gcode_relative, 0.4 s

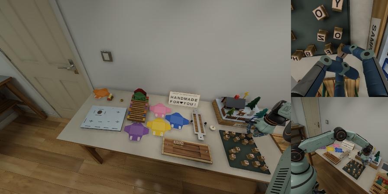R 519 -384 62, 0 -1 -100, 80 -60 1, 26, tips 0 29 102, 14 9 147, -15 9 147. Base. Head 11 44. Camera 53 225 737, 70 14 -70, 19 -98 0

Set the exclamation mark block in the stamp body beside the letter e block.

G91 G1 X-27.7 Y76.1 Z34.9 A0.1 B-0.2 C-8.7 S10.9
